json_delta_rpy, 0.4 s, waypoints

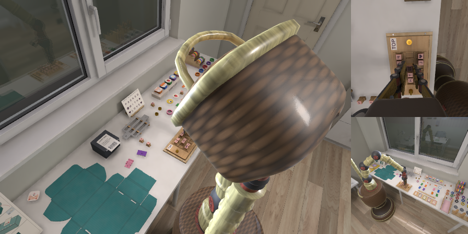R 499 -272 89, -1 2 -100, -95 -33 0, 17. Base. Camera -57 392 1085, 50 -48 -72, -64 -77 7

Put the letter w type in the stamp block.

{"arm": {"position": {"x": 0.4, "y": -5.6, "z": -4.7}, "rotation": {"roll": -0.5, "pitch": 0.0, "yaw": -0.5}, "grip": 0.09}}
